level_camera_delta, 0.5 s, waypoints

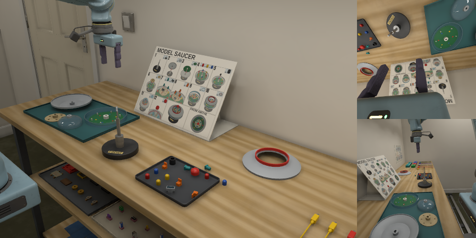R -243 258 1056, -1 100 -1, -73 0 68, 63. Base. Camera 552, 0 41 91, 100 0 0

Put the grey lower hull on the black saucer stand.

R398589648482496515469 B500500500
